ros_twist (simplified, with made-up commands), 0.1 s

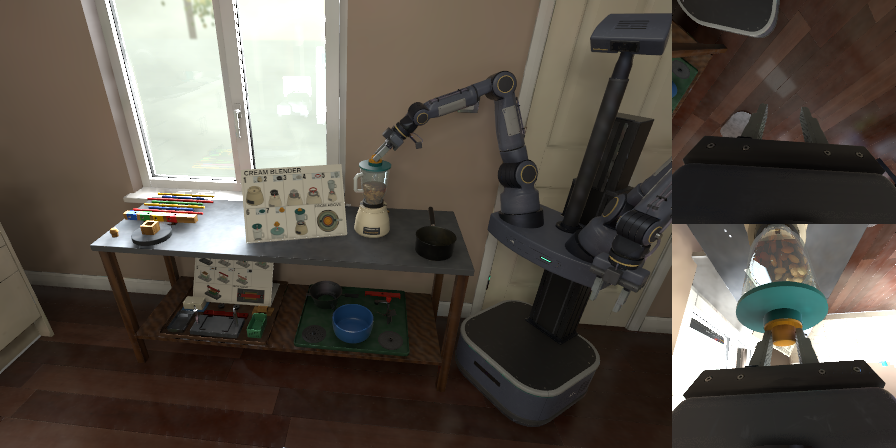R 511 -513 333, 56 -35 -75, 54 84 1, 32. L 334 323 147, 3 0 -100, -9 100 0, 46. Base. Camera 1348 659 811, -43 -77 -48, -87 49 0

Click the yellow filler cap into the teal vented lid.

right_twist: {linear: {x: 0.000, y: 0.000, z: 0.000}, angular: {x: 0.00, y: 0.00, z: 0.00}}
right_gripper: {position: 0.047}
left_twist: {linear: {x: 0.000, y: 0.000, z: 0.000}, angular: {x: 0.00, y: 0.00, z: 0.00}}
left_gripper: {position: 0.046}
cmd_vel: {linear: {x: 0.000, y: 0.000}, angular: {z: 0.00}}
